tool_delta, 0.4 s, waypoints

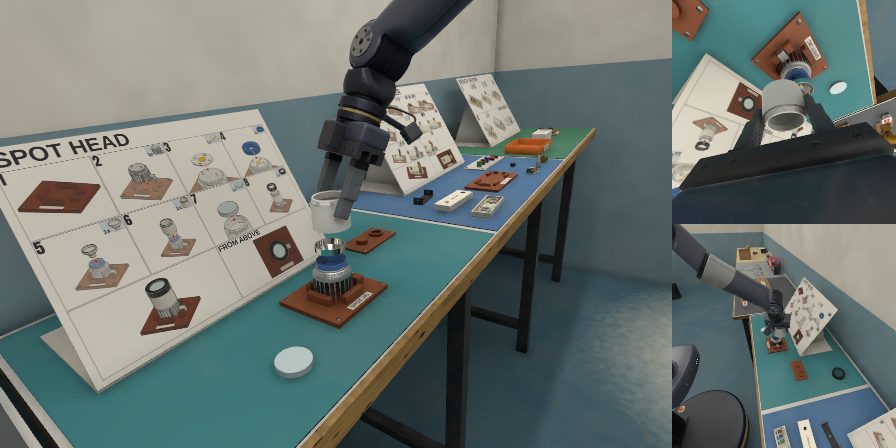R -21 174 552, -38 90 -21, 48 1 -87, 57. Base. Camera 308, -3 35 94, 100 8 0

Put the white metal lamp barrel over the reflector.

R485528512492499484490 B500500500
